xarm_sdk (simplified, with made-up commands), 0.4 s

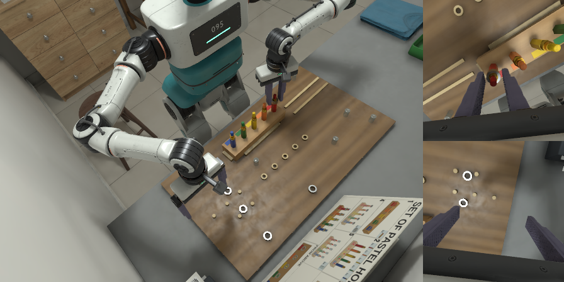R 494 -358 174, 0 0 -100, 6 -100 0, 128. L 347 71 126, 0 0 -100, -34 -94 0, 34. Base. Camera 809 -448 970, -48 24 -84, 62 77 -14
right.set_servo_cartesian([493.8, -358.0, 174.1, 180.0, -0.1, 3.5])
right.set_gripper_position(850)
left.set_servo_cartesian([347.0, 71.1, 126.0, 179.9, -0.1, -19.8])
left.set_gripper_position(223)
base.move(0.0, 0.0, 0.0)

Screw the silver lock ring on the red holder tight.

right.set_servo_cartesian([494.3, -357.9, 174.6, 180.0, -0.1, 3.5])
left.set_servo_cartesian([347.0, 70.7, 126.5, 179.8, 0.0, 35.1])
